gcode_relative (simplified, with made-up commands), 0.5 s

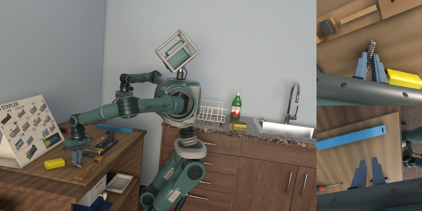R 356 -300 181, 1 0 -100, -96 27 -1, 13. L 519 282 27, 0 -1 -100, 75 66 0, 11. Base. Camera 218 1540 577, -5 -98 -19, -100 4 9

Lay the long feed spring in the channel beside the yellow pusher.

T2 G91 G1 X-20.9 Y-70.2 Z54.9 A0.0 B-0.2 C-13.1 S0.0
